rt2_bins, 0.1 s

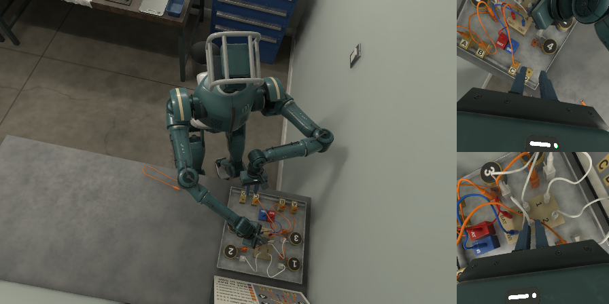R 654 50 861, 33 48 -81, 82 -57 0, 11. L 447 33 1012, 39 -3 -92, -8 -100 0, 27. Base. Camera 727 -292 2203, -37 20 -91, 23 96 12

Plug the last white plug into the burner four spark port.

0 128 128 126 128 128 128 255 128 128 128 128 128 128 192 128 128 128
